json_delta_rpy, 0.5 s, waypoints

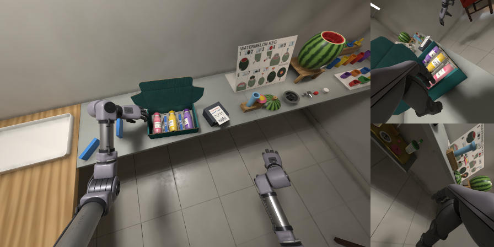R 352 -491 740, -5 -48 -87, 100 -2 -4, 96, tips 15 -12 123, 26 105 124, 5 106 125, -16 106 122, -40 102 103. L 570 259 874, 19 1 -98, -22 98 -3, 45, tips 15 -17 124, 23 -77 125, 5 -77 125, -14 -78 122, -35 -78 109. Base. Camera 222 0 1543, 44 0 -90, -1 -100 0

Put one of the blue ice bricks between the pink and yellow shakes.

{"right": {"position": {"x": 0.1, "y": -0.4, "z": 0.7}, "rotation": {"roll": -0.5, "pitch": -0.1, "yaw": -0.3}, "thumb": {"thumb_x": 0.0, "thumb_y": 0.1, "thumb_z": 0.0}, "ring": {"ring_x": 0.0, "ring_y": -0.1, "ring_z": 0.0}}, "left": {"position": {"x": -11.0, "y": 134.8, "z": -8.5}, "rotation": {"roll": 2.3, "pitch": -2.9, "yaw": -1.9}, "grip": 0.48, "thumb": {"thumb_x": 0.1, "thumb_y": 0.3, "thumb_z": 0.0}, "index": {"index_x": 0.2, "index_y": -0.6, "index_z": 0.0}, "middle": {"middle_x": 0.0, "middle_y": 0.6, "middle_z": -0.4}, "ring": {"ring_x": -0.2, "ring_y": -0.1, "ring_z": 0.0}, "little": {"little_x": 0.1, "little_y": -0.7, "little_z": -0.1}}, "base": {"forward": 0.4, "left": -0.4, "turn_left": 0.0}}
